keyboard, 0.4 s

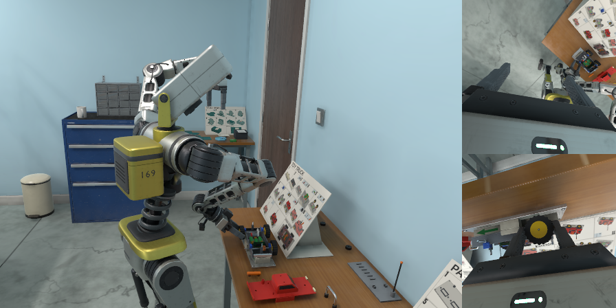R 61 675 1218, 77 63 12, -16 0 99, 55. L -63 202 1547, 0 100 0, 57 0 -82, 110. Base. Camera 721, 1 27 96, 100 -4 0

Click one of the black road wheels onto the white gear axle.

R> a13 s3 x10
